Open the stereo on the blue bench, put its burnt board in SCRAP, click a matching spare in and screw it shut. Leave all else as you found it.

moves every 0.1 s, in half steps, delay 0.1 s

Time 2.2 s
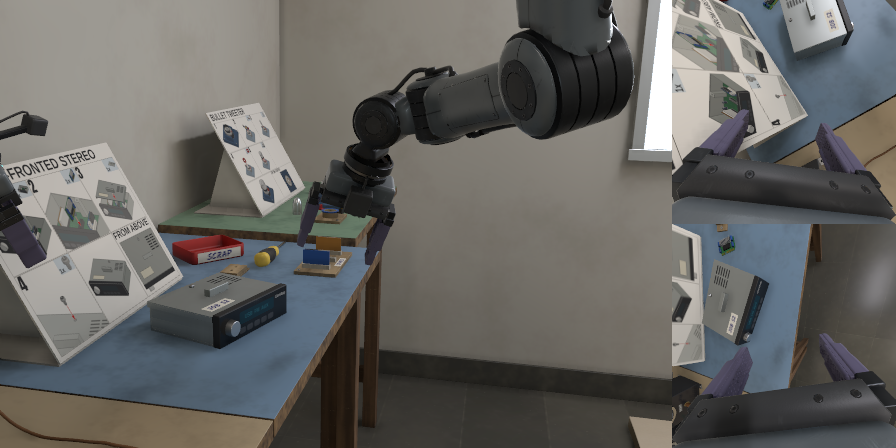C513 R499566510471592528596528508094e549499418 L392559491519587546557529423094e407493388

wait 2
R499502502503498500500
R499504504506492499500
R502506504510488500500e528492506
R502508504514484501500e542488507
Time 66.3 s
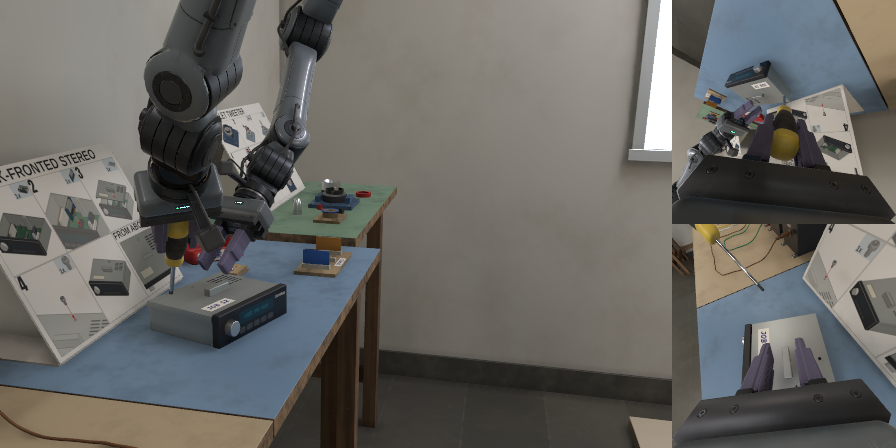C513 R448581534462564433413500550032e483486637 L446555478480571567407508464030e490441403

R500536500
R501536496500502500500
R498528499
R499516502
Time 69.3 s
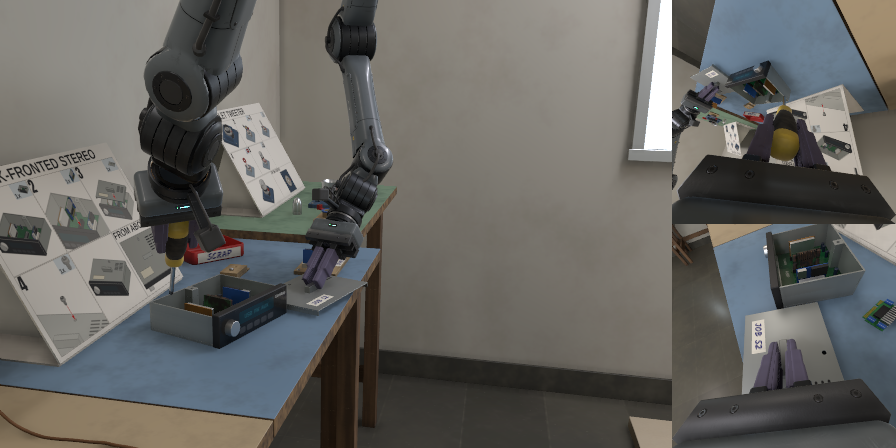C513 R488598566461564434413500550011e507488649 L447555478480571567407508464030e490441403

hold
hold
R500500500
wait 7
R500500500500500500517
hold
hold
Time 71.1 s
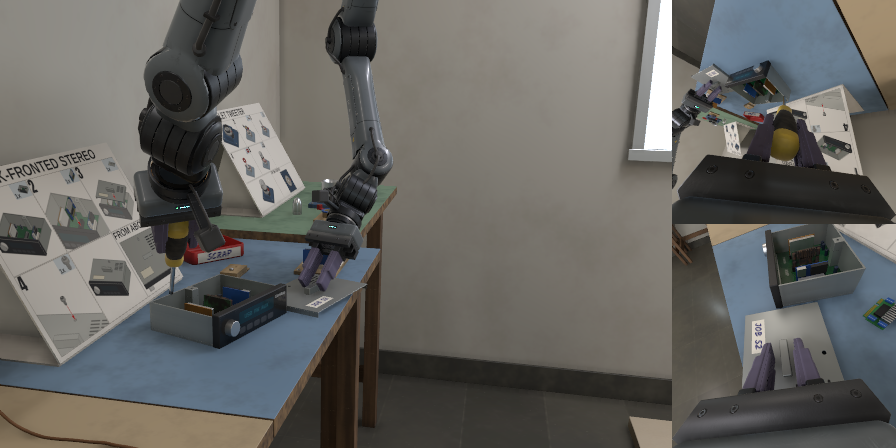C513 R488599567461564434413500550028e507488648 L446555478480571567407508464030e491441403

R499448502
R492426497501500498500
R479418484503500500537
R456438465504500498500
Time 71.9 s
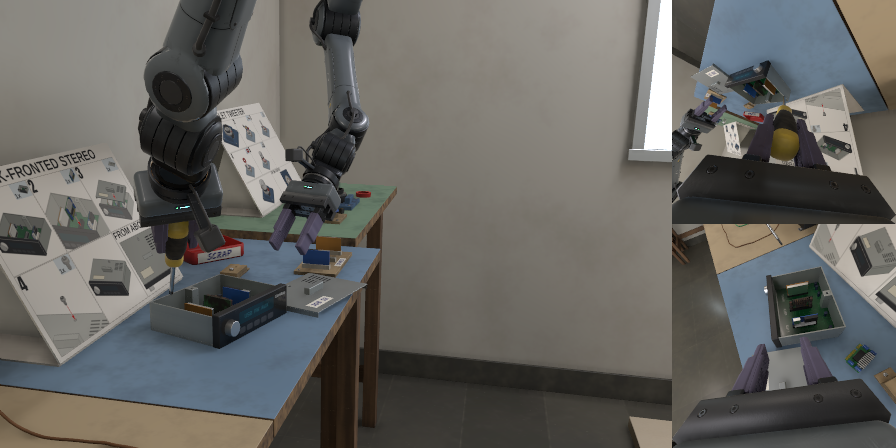C513 R475579556463568437414500550052e497480656 L446555478480571567407508464030e490441403

R423504440508502496500
R426506439508502496500
R431512446506500495500
R454524465
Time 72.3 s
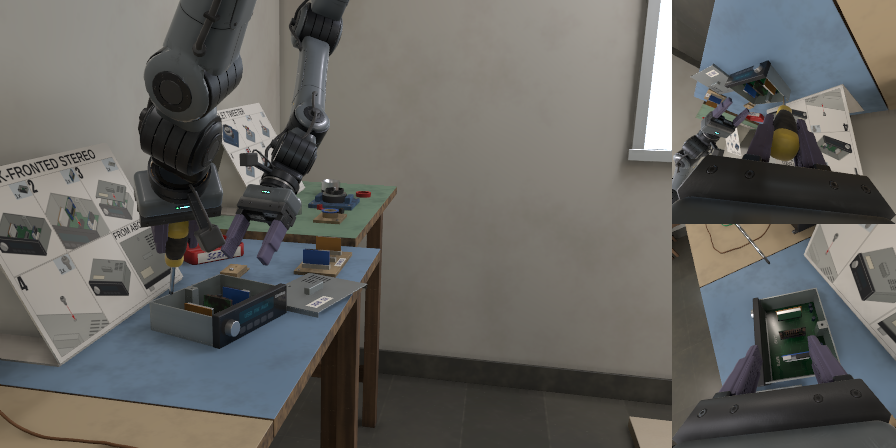C513 R458580542465572441414500551065e487484645 L447555478480571567407508464030e490441403

R478530483503500500500
R496522495
hold
hold
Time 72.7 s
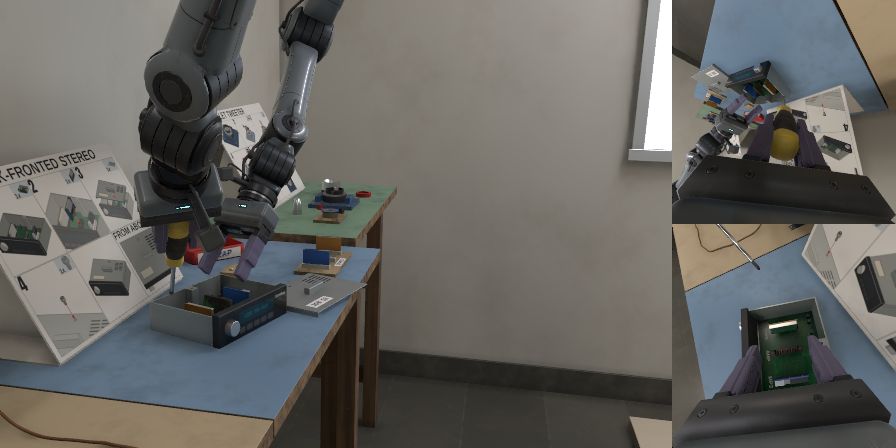C513 R452585537466574442414500551065e484486637 L447555478480571567407508464030e490441403

hold
R502520501
R500540500
R501542498498498499500
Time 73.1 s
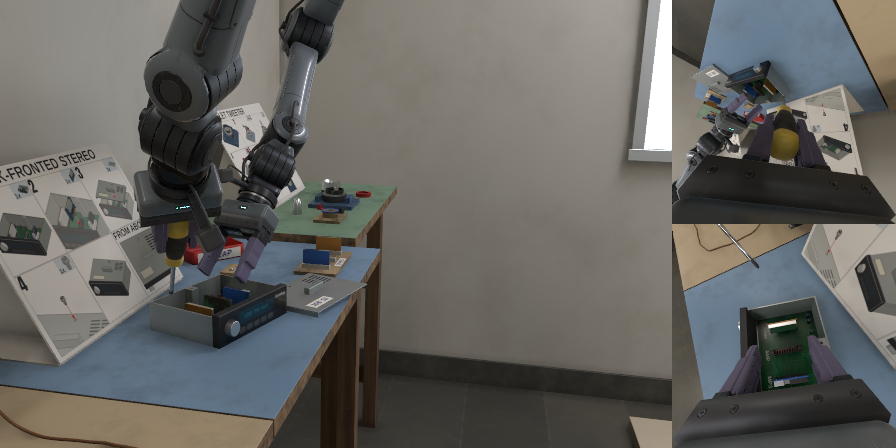C513 R452587537466574443414499551065e484487636 L446555478480571567407508464030e490441403

R500538500
R500536500
R501530498
R500516500
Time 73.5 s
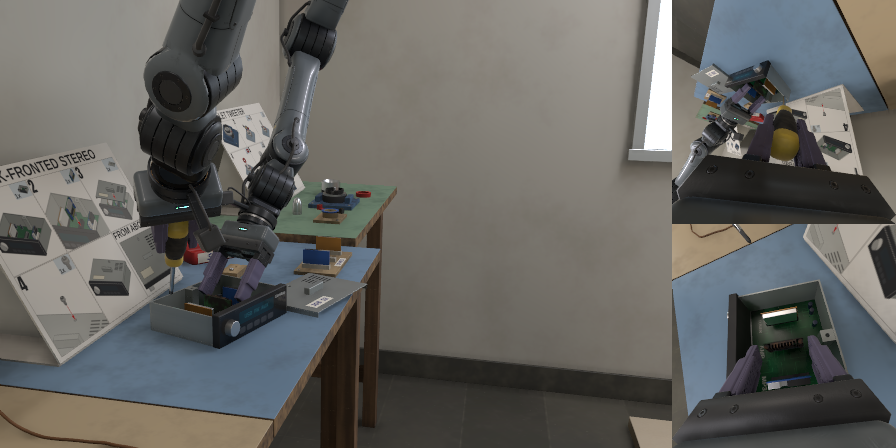C513 R452596537467574442413500550065e485490630 L446555478480571567407508464030e490441403

hold
hold
R500500500501500498460
R500500500501500498460
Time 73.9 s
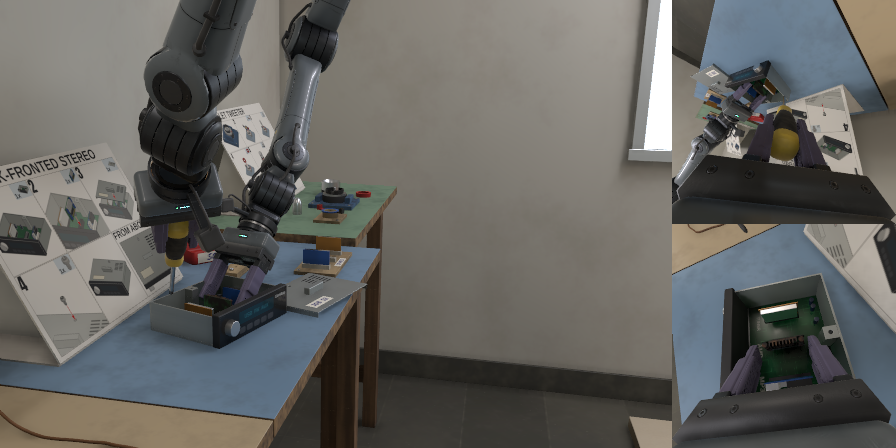C513 R452598537466574442414500550065e486491628 L446555478480571567407508464030e490441403

R497500500500500500460
R500500500500500500460
R501500498500500500490
R500500500500500500490
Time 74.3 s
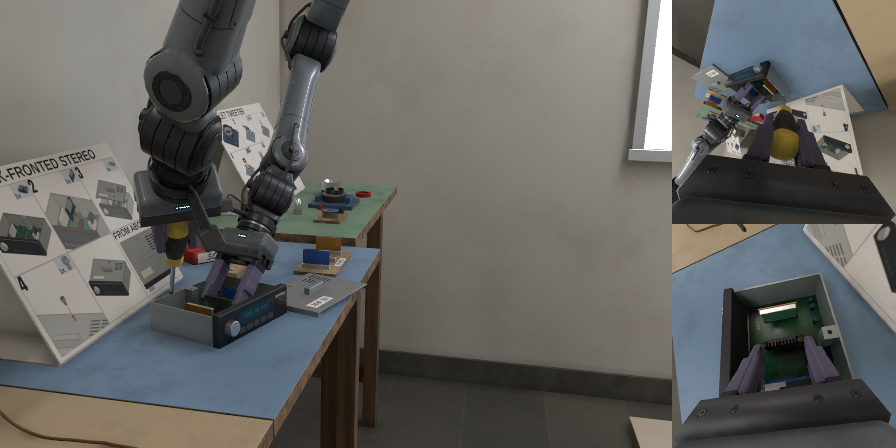C513 R452598537467575442414501550055e486491628 L446555478480571567407508464030e490441403

R500500500500500500490
R500494500
R500488500
hold
R500496500
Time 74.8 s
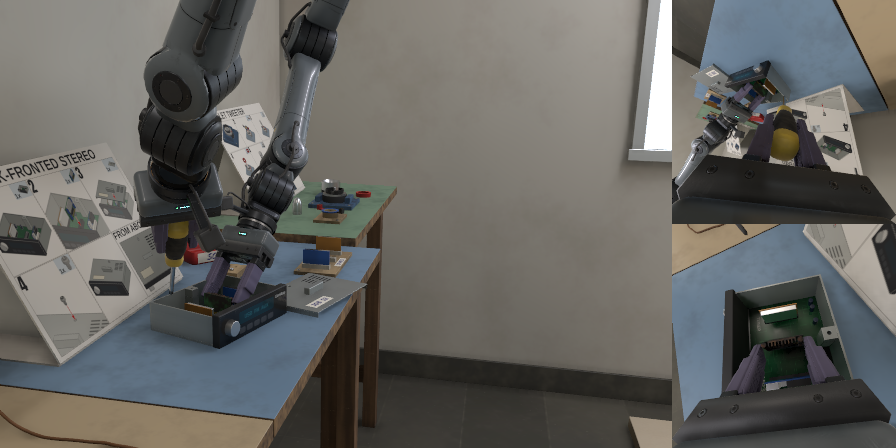C513 R452596537467575442414501550055e485490629 L446555478480571567407508464030e490441403

hold
hold
hold
hold
R498472499
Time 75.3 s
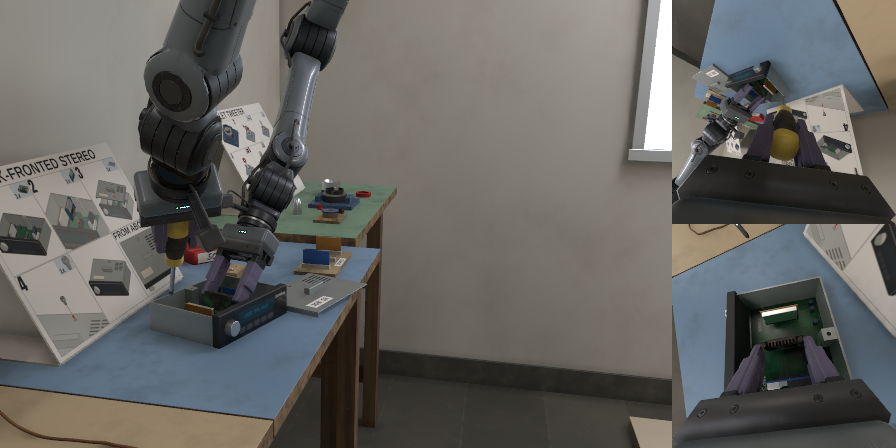C513 R452596537467575442414501550055e485490630 L446555478480571567407508464030e491441403

R500440500500502500500
R497416508498508499500
R496408515496518492500e493466560
R489434534488546479500
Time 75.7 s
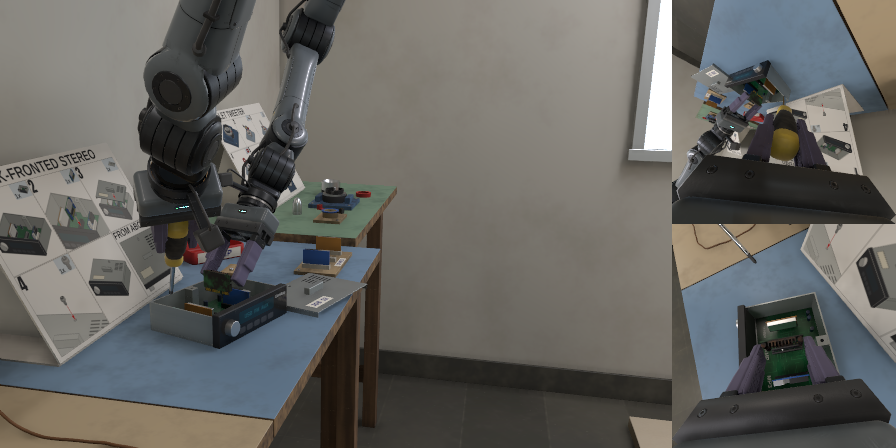C513 R452584537465575443415501553055e484486638 L446555478480571567407508464030e490441403

R482466557482574467500
R484488571477590460500
R480494577477596460500
R480498577475598464500
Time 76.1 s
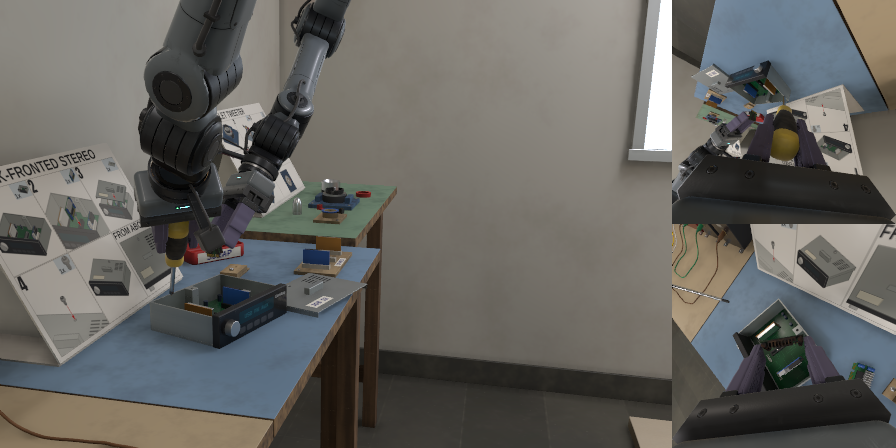C513 R448574549457577454454525585055e491483648 L447555478480571567407508464030e491441403

R480498577471598468500
R481498578470600473500
R481498578470600477500
R482500577468600483500
